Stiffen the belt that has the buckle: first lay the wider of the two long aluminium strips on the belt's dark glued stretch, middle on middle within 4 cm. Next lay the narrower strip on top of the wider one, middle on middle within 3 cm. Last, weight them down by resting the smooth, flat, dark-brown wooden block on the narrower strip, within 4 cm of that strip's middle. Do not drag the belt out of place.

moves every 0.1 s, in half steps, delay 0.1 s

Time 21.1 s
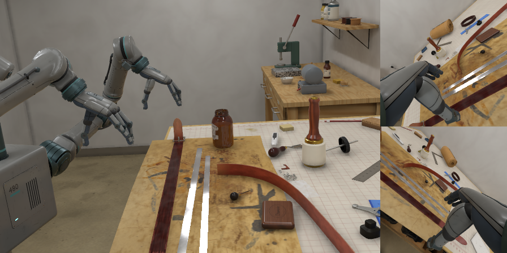C516 R445577499501600500600499501093t515490622i521603619m504605623r487605619l472601598e365562439 L473579592500600501400500498093t515510622i521397619m504395623r487394619l472398598e411594640

hold
Lm500501500
Li498500500m500515501r500508502l500502501
Li496500500m500539494r500536501l501519507
Li495500500m501557477r501558485l504543503
Lm502551466r503560464l508560482
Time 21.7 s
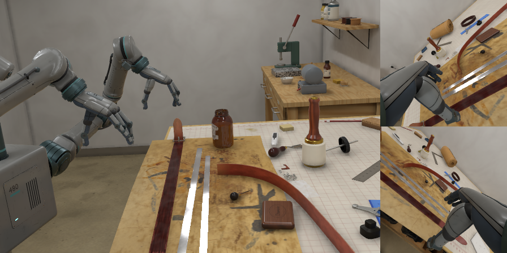C516 R445577499501600500600499501093t515490622i521603619m504605623r487605619l472601598e365562439 L473579592500600501400500498085t515510622i518397619m504423621r487418622l472410603e411594640

Lm502529471r504538462l509548467
Lr503516473l506525471
Lm501503493r501502490l503506487
Lt500499500i500501500r500501495l502502494
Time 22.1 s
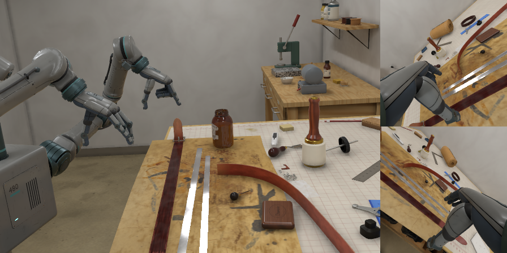C516 R445577499501600500600499501093t515490622i521603619m504605623r487605619l472601598e365562439 L473579592500600501400500498065t515510622i516397619m506463589r491468582l481466575e411594640

L502506495t500488500i499511503r500501496
L507518485498502501500t500488500i499510503r500501497
L515532471t500489500
L520544458498504501500t500491495i500507499
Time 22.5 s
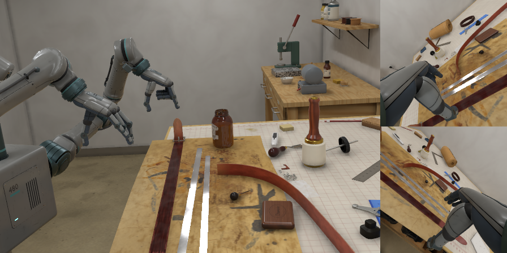C516 R445577499501600500600499501093t515490622i521603619m504605623r487605619l472601598e365562439 L474582590500600500400500498050t515499622i515406621m507464587r491468579l482468571e412595641

L525556448496506501500t500489487i500511489
L527564441494508500500t500491487i501513484
L528566438492508501500t501490489i501510486
L530568437493508503500t502488492i502510492
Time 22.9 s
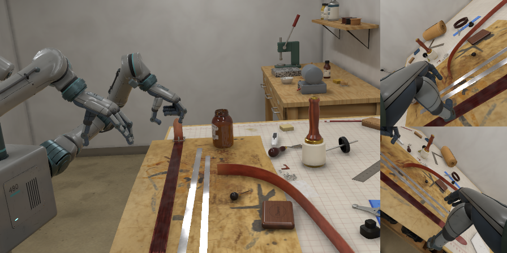C516 R445577499501600500600499501093t515490622i521603619m504605623r487605619l472601598e365562439 L480594578499600497400499503030t515487610i515420610m507464587r491468578l482468571e414597640

L530570437493510503500t501493497i500500499
L530570437492510501500t500492498i501508497m500501498r500501498l501500498
L528576444492508501500t500496499i501505500m500500501r500500499l501500500
L525582452492508501500t501493498i502510497m500501499r500501498l501500499
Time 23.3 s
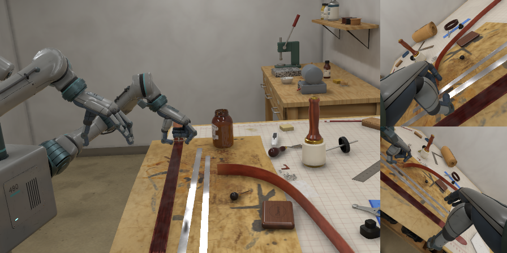C516 R445577499501600500600499501093t515490622i521603619m504605623r487605619l472601598e365562439 L486610564496600492401497511016t517476605i517427605m507464586r491469578l482468570e417598638

L516582464494508500500t500500499i500501500m500499501r500500501l500500501
L512580476494506500500t501496498i501507497m500500499r500500498l500500499
L508574486496504500500t500503500i499499501m500499501r500500501l500499501
L503564497496502500500t500502501i499498502
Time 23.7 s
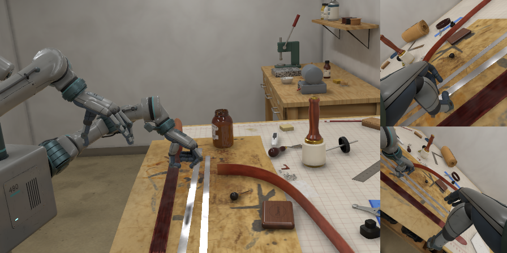C516 R445577499501600500600499501093t515490622i521603619m504605623r487605619l472601598e365562439 L489628557495599488401497516008t517472603i518434603m507464586r491469577l482468569e419601638

L500550500498502501500i499496502r500500501
L500534500
L499520498
hold
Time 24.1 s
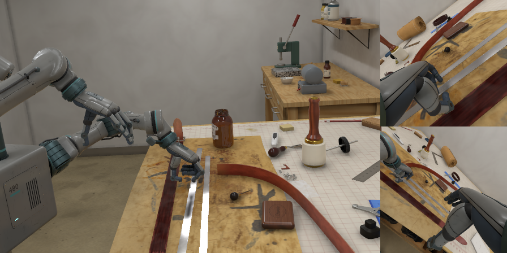C516 R445577499501600500600499501093t515490622i521603619m504605623r487605619l472601598e365562439 L489637557494599487402496517013t517475604i517430605m507463587r491469579l482467570e418605639

hold
hold
L503502503
L507508508499500498500
L508514510
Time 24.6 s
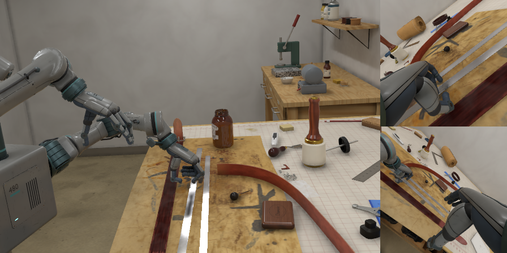C516 R445577499501600500600499501093t515490622i521603619m504605623r487605619l472601598e365562439 L489638557494599487402497517013t517475604i517430605m507463587r491469579l482467570e417605640

L510518509
L511518506
L510514503
L506508500
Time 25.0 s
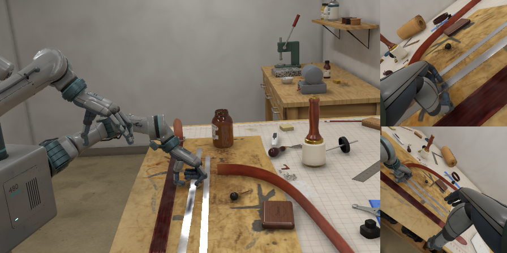C516 R445577499501600500600499501093t515490622i521603619m504605623r487605619l472601598e365562439 L492642559495599487402497517013t517475604i517430605m507463587r491469579l482467570e417606640

L503504501
L501502502
L503504501
hold
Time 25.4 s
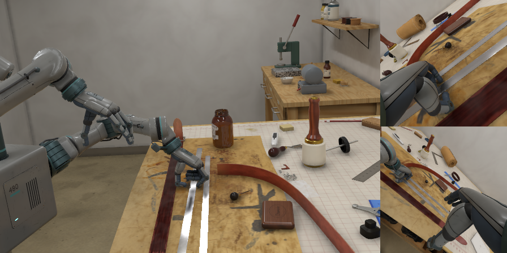C516 R445577499501600500600499501093t515490622i521603619m504605623r487605619l472601598e365562439 L492643559495599487402497518013t517475604i517430605m507463587r491469579l482467570e417607640

L502504499
hold
hold
hold
L501502502
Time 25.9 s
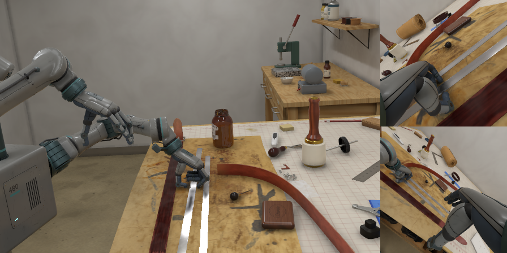C516 R445577499501600500600499501093t515490622i521603619m504605623r487605619l472601598e365562439 L493644559495599487402498518013t517475604i517430605m507463587r491469579l482467570e417607640

L501504502i500499500
hold
hold
L503504501
hold
Li499498502
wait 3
Lt500495500i500504501
Li500504500
Li500505500
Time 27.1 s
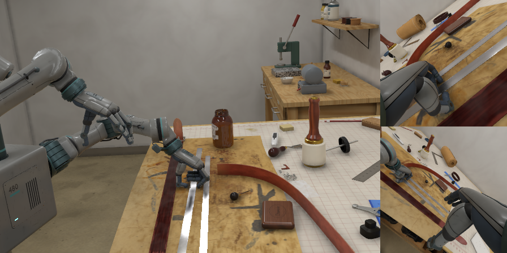C516 R445577499501600500600499501093t515490622i521603619m504605623r487605619l472601598e365562439 L493644559496599487402498518011t517474604i517431605m507463587r491469579l482467570e417607640

Lt500497499i501505499
hold
Lt500498500i500504500
Lt500498500i500504500
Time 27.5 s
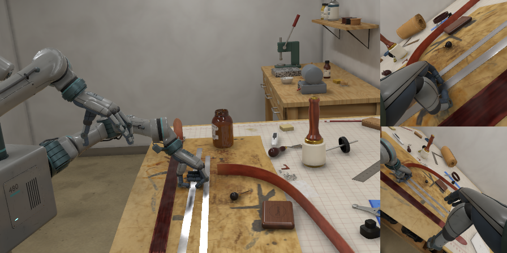C516 R445577499501600500600499501093t515490622i521603619m504605623r487605619l472601598e365562439 L493644559495599487402498517003t517469604i518437604m507463587r491469579l482467570e417607640

Lt500502500i500500501
L500504500t501499499i501502499m500501498r500500498l501501499
Lt501497498i501504498m500502496r500501496l501501496
Lt501495498i501505498m500502496r500501496l502501496
L499504498t500496498m500502496r500501496l502501496
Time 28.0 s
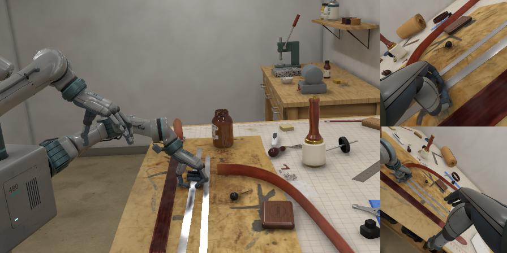C516 R445577499501600500600499501093t515490622i521603619m504605623r487605619l472601598e365562439 L493644559495599487402498517002t518468604i519438604m507465584r492469576l482468568e417607640

Lm500502496r500501496l502500496
L500506500m500502496r500501496l501501496
Lm500501496r500501496l501501496
Lm500501496r500501496l500501496
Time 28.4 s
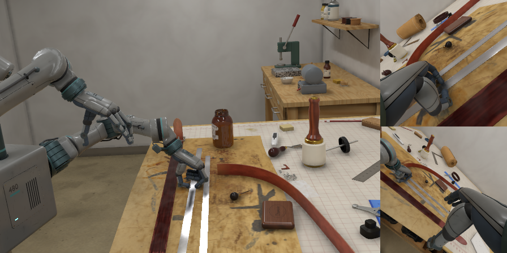C516 R445577499501600500600499501093t515490622i521603619m504605623r487605619l472601598e365562439 L493644559495599487402498517000t518468604i519438604m507467579r492471572l484469563e417607640

Lm500501496r500501496
Lm500501496r500501496l500499498
hold
Lm500500497r500500497
hold
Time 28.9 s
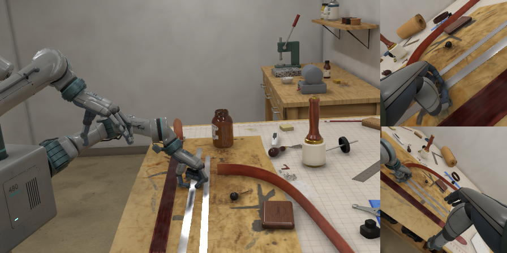C516 R445577499501600500600499501093t515490622i521603619m504605623r487605619l472601598e365562439 L493644559495599487402498517000t518468604i519438604m507468573r492472567l483469558e417607640

L502500499
hold
L500498500m500499499r500499497
L500494500
L500490500498500501500
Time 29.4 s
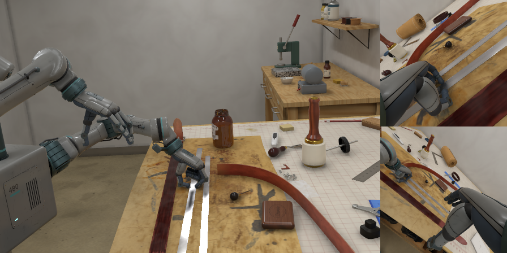C516 R445577499501600500600499501093t515490622i521603619m504605623r487605619l472601598e365562439 L493644559495599487402497517000t518468604i519438605m507468572r492471566l483469558e417607640

L500480500
L498472501
L490462502
L477458502500498500500
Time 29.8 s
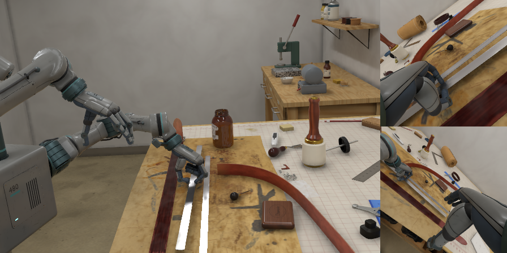C516 R445577499501600500600499501093t515490622i521603619m504605623r487605619l472601598e365562439 L493639559495599486402497517000t518467604i519438605m507467571r492471565l483469558e417606640

L455466506500496500500
L439480508500496500500
L437496509500496500500
L445508508501496502500
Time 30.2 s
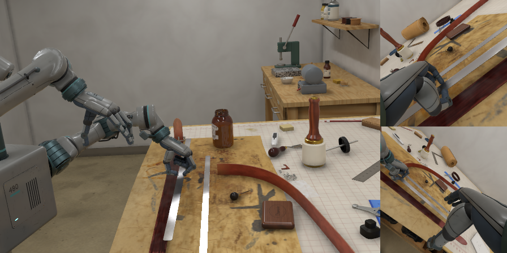C516 R445577499501600500600499502093t515490622i521603619m504605623r487605619l472601598e365562439 L483633561496599486401498515000t518467604i519438605m507467571r492471565l483469558e413607642

L461520504
L475526503
L488526502
L496522500
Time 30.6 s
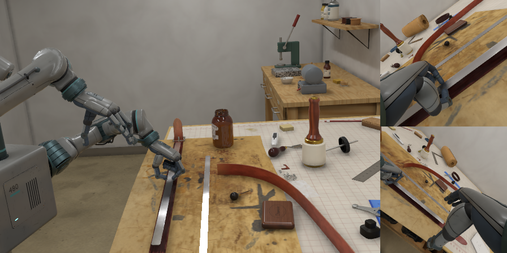C516 R445577499501600500600499501093t515490622i521603619m504605623r487605619l472601598e365562439 L475637562495599486401497513000t518467604i519438605m507467571r492471565l483469558e408612645

hold
L500504500
hold
hold
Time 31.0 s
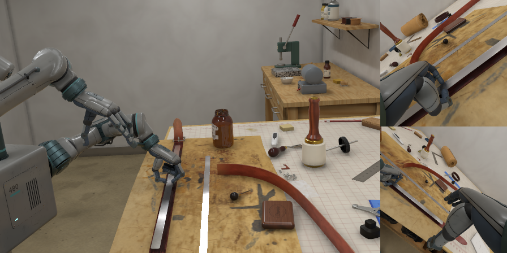C516 R445577499501600500600499501093t515490622i521603619m504605623r487605619l472601598e365562439 L475639562495599486401497513000t518467604i519438605m507467571r492471565l483469558e407613646

L500502500
L500506500
L498512501500498500500
L498514501
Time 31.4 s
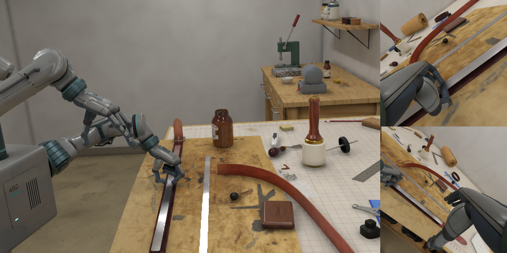C516 R445577499501600500600499501093t515490622i521603619m504605623r487605619l472601598e365562439 L475640562495599486401497513000t518467604i519438605m507467571r492471565l483469558e407614646

L500512500
L503508501
L500506500
L500504500
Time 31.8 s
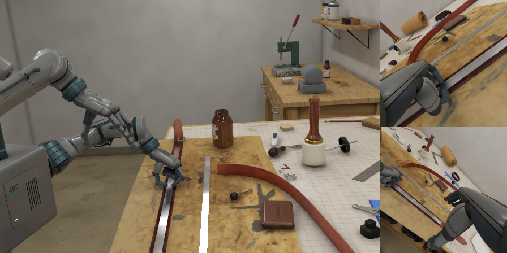C516 R445577499501600500600499501093t515490622i521603619m504605623r487605619l472601598e365562439 L475643562495599486401497512000t518467604i519438605m507467571r492471565l483469558e407614646

hold
hold
hold
L500504500t499499499i500503498r500500499
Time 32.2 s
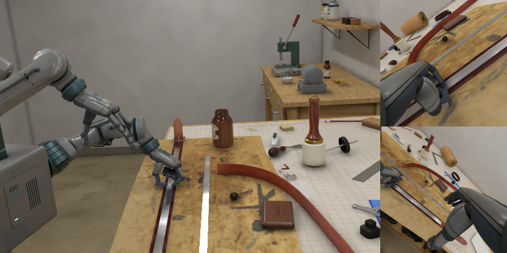C516 R445577499501600500600499501093t515490622i521603619m504605623r487605619l472601598e365562439 L475643562495599486401497512000t518467604i519438605m507467571r492471565l483469558e407614646

Lt500500499i500500501r500500499l500500499
Lt500502500i500498500r499500500l500500499
Lt500504500i500495501r499500500l500500501
Lt500505501r500499500l500500501
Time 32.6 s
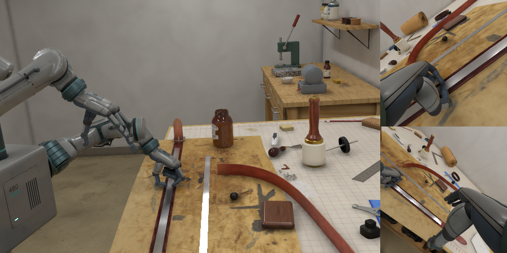C516 R445577499501600500600499501093t515490622i521603619m504605623r487605619l472601598e365562439 L474643562495599486401497512001t518469604i519438604m507467571r492471565l483469557e407614646

Lt500503500r501500500
Li499496502
Li499496502
L500498500t500501500i499494502m500499507r499500503l500501504
L500490500i498493502m500498509l500500504
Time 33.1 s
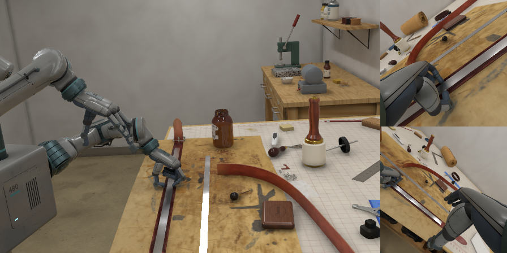C516 R445577499501600500600499501093t515490622i521603619m504605623r487605619l472601598e365562439 L474643562495599486401497513007t518472604i519435604m507467571r493471566l483469558e407615646

L502480499t499500500m500498509r499498509l500499508
L502470499i499500500m499498508l500499505
L508462493i501503499m499498507r500499507
L522454479r500499503l500499502
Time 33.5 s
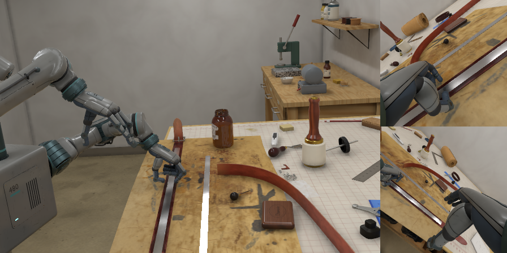C516 R445577499501600500600499501093t515490622i521603619m504605623r487605619l472601598e365562439 L475638562495599486401497512011t517473604i517429606m506465583r492469575l482469565e408613646

L541458461502502499500i500502499r500499502l500499506
L558472444
L567488436r500500501
L571496432499502498500e559456441
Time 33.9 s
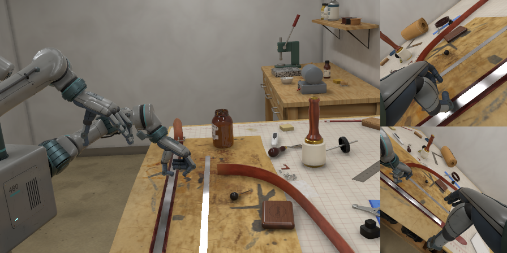C516 R445577499501600500600499501093t515490622i521603619m504605623r487605619l472601598e365562439 L485630552495599487401497513010t517473604i517431605m506464586r492468578l482468570e417602639

L567504436e554470441
L563512440e550478440
L552520452
L537532467499502498500
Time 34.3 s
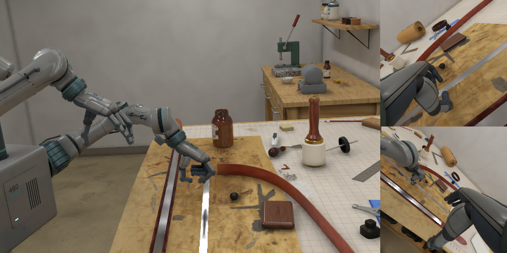C516 R445577499501600500600499501093t515490622i521603619m504605623r487605619l472601598e365562439 L499632538495599487401497514010t517473604i517431605m506464586r492468578l482468570e429594626

L521536481
L509532495
L503522501
hold
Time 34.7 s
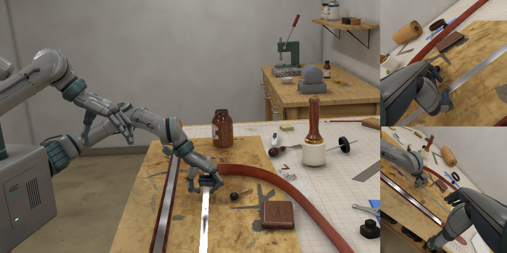C516 R445577499501600500600499501093t515490622i521603619m504605623r487605619l472601598e365562439 L503639535495599487401497515010t517473604i517431605m506464586r492468578l482468570e433594621

hold
hold
L498504501
L498512501500498500500
L500520500
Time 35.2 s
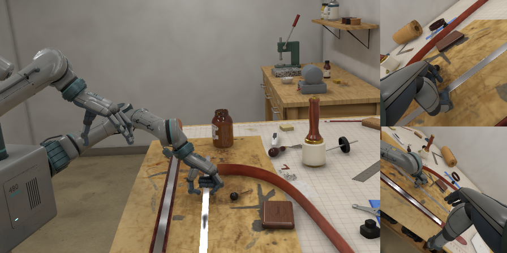C516 R445577499501600500600499501093t515490622i521603619m504605623r487605619l472601598e365562439 L503639535496599487401498515010t517473604i517431605m506464586r492468578l482468570e433595621

L500522500
L500518500
L500510500
L500506500
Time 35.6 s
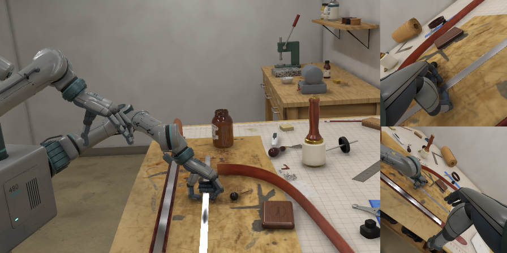C516 R445577499501600500600499501093t515490622i521603619m504605623r487605619l472601598e365562439 L502644535496599487401498515010t517473604i517431605m506464586r492468578l482468570e434596621

L500506500
hold
hold
Li500500501
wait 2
L500506500t500495500i500504501
Li500504500
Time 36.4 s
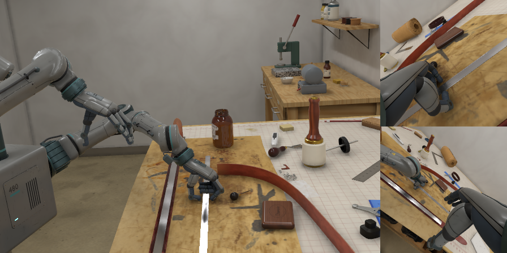C516 R445577499501600500600499501093t515490622i521603619m504605623r487605619l472601598e365562439 L503644535496599487401498514010t517472604i518432605m506464586r492468578l482468570e434596621

Lt501496500
Lt501498500i501504500
Li500504500
Lt500503500i500504500
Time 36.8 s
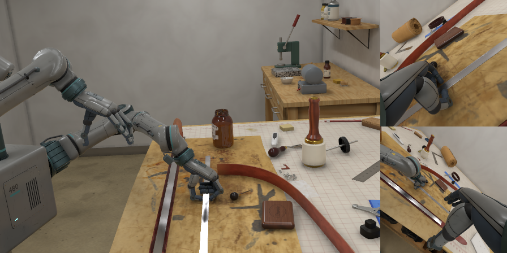C516 R445577499501600500600499501093t515490622i521603619m504605623r487605619l472601598e365562439 L503644535496599487401498514002t518468604i518436604m506464586r492468578l482468570e434596621

Li501504500
Li501504499
L498506501i501504499
Li500504499
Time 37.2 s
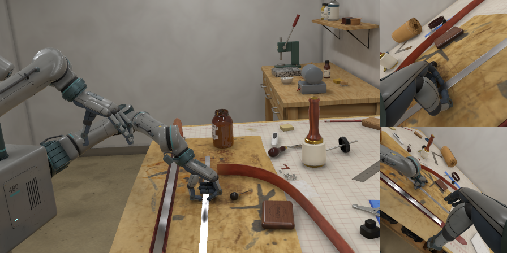C516 R445577499501600500600499501093t515490622i521603619m504605623r487605619l472601598e365562439 L503644535496599487401498514002t518469603i519441604m506464586r492468578l482468570e434596621

Lt500500501i500501500
Lt500497500i500502499m500501498r500501497l500500499
Lt500496499i500503498m501502496r500501496l501501496
Lm501502496r500501496l502501496
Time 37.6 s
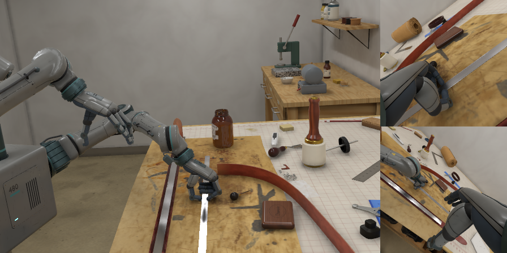C516 R445577499501600500600499501093t515490622i521603619m504605623r487605619l472601598e365562439 L502644535496599487401498515001t518469604i519441604m506464585r492469577l482468570e434596621

Lt500497498i501506497m500502496r500501496l502501496
Lm500502496r500501496l502501496
Lm500501496r500501496l501501496
Lm500501496r500501496l501501496
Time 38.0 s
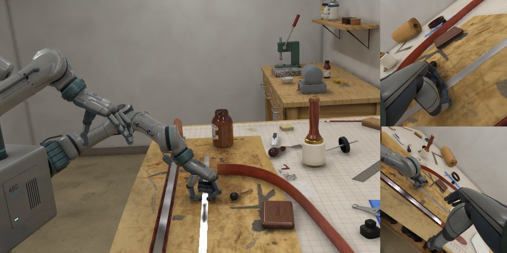C516 R445577499501600500600499501093t515490622i521603619m504605623r487605619l472601598e365562439 L502644535496599487401498515000t518468604i519441604m507467580r492470573l484470564e433596621

Lm500501496r500501496
Lm500501496r500501496l500500498
Lm500501496r500501496
hold
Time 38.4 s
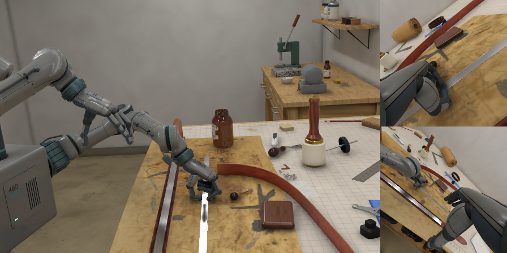C516 R445577499501600500600499501093t515490622i521603619m504605623r487605619l472601598e365562439 L502644535496599487401498515000t518468604i519441604m507468575r492472568l483470560e433596621

Lm500500497r500500497l500499499
L502502499
L502500499
L503498501r500500497l501499500
L501496502
L500486500
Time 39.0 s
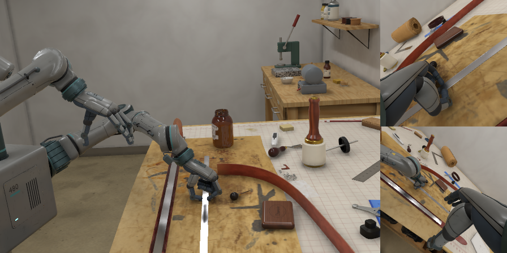C516 R445577499501600500600499501093t515490622i521603619m504605623r487605619l472601598e365562439 L502644535496599487401498515000t518468604i519441604m507468572r492472566l483469558e434596621

L500476500
L495464504t499498498i501505497r499499498
L487456511t499500499i501504498m500499502r499499500l500500502
L475460524m500499504r499499502l500500504
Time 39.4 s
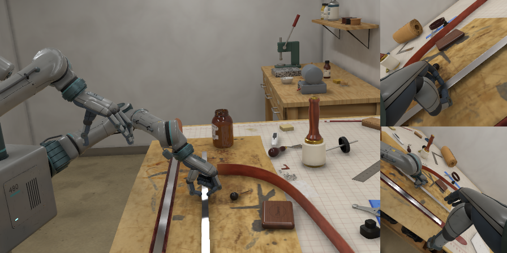C516 R445577499501600500600499501093t515490622i521603619m504605623r487605619l472601598e365562439 L502639536496599487401498514000t518468604i519441604m507468572r492471565l483469557e433594622

L457472540m500499504r500499503l500500505
L446486550m500499504
L445496553500498500500
L443500554
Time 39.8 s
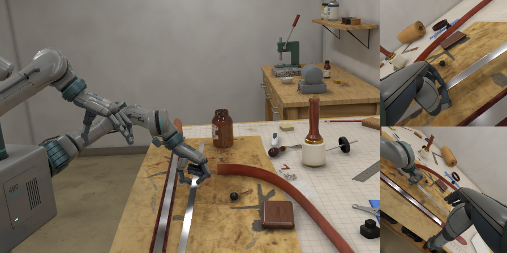C516 R445577499501600500600499502093t515490622i521603619m504605623r487605619l472601598e365562439 L494633544496599487401498514000t517469604i519441604m507467576r492470569l483469561e426595630

L443502554t500498498i501504498
L446504550t500497498i501505497m500500499r500500498
L451506546501498502500t500496498m500501498r500501497l501500499
L461514538i501506497m500501496r500501496l501500498
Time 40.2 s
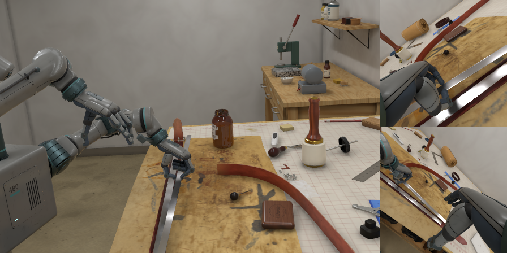C516 R445577499501600500600499501093t515490622i521603619m504605623r487605619l472601598e365562439 L482633555497599486401499513000t517468604i519441604m507466577r492470569l483469562e415604641

L472524528m500501496l501500498
L484528515i500506497r499500497
L494526507t499499498i500504498m500500501r499500499l501500501
L499518503m500499503r499500501l501500503
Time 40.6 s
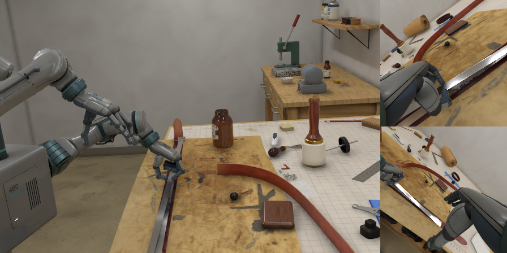C516 R445577499501600500600499501093t515490622i521603619m504605623r487605619l472601598e365562439 L475637562496599486401498512000t517467605i519441605m507467573r492471566l483469559e409612645

L500508500m500499504r500500502
Li501505497l501500503
hold
Lm500500501r499500501l501499502
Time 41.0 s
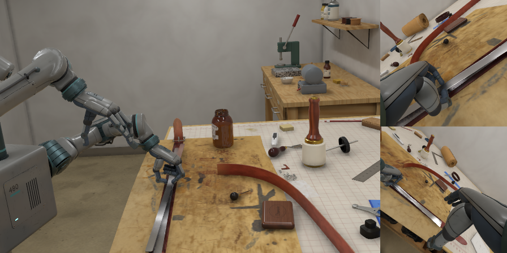C516 R445577499501600500600499501093t515490622i521603619m504605623r487605619l472601598e365562439 L475639562496599487401498512000t517467604i519440605m507467576r492471569l483469561e408613646

L500500500
L497504499500498500500
L497508499500494500500
L498512501
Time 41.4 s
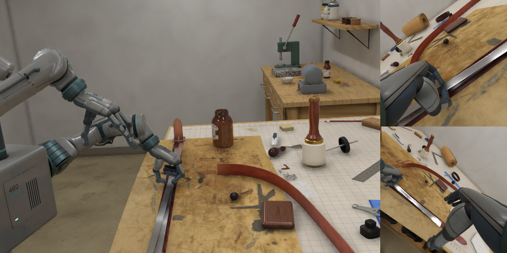C516 R445577499501600500600499501093t515490622i521603619m504605623r487605619l472601598e365562439 L475640562496599487401498512000t517468604i519441605m507467577r492471571l483469563e408613646

L500512500500496500500
L500510500
L500508500
L500506500
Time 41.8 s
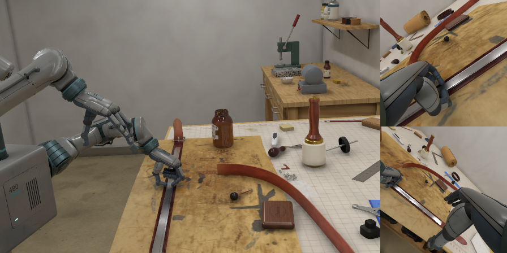C516 R445577499501600500600499501093t515490622i521603619m504605623r487605619l472601598e365562439 L475642562496599486400498509000t517468604i519441605m507467577r491471571l483469563e408613646

hold
L500504500
hold
Lt500498498r500500498l501500500
Lt500497498m500500498r500500497l501500499
L500500500i500506497m500500497r500500496l501500498
Li501506497
Lm500501498r500500496l501500499
